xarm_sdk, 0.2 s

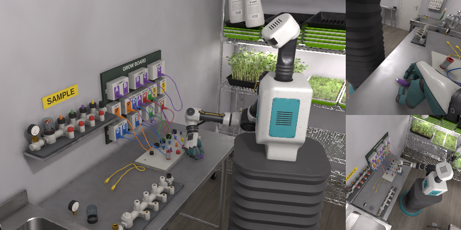R 314 -327 -4, -42 13 -90, 29 96 1, 14, tips 18 27 106, 18 68 108, 6 44 74, -10 40 66, -22 39 59. Base. Camera 177 1337 975, 15 -90 -40, -99 -17 0
arm.set_servo_cartesian([313.6, -327.5, -3.9, 179.6, -25.9, 163.4])
arm.set_gripper_position(124)
arm.move_thumb(18.2, 26.6, 106.0)
arm.move_index(17.7, 67.6, 107.6)
arm.move_middle(6.0, 43.7, 74.0)
arm.move_ring(-9.8, 39.7, 66.4)
arm.move_little(-21.5, 39.4, 59.2)
base.move(0.0, 0.0, 0.0)

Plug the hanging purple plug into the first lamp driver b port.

arm.set_servo_cartesian([312.7, -327.5, -6.4, 179.7, -25.9, 163.3])
arm.set_gripper_position(122)
arm.move_thumb(17.2, 26.6, 106.4)
arm.move_index(17.7, 67.8, 107.8)
arm.move_middle(6.0, 43.7, 74.1)
arm.move_ring(-9.9, 39.7, 66.5)
arm.move_little(-21.3, 39.4, 58.5)
base.move(0.0, 0.1, 0.0)
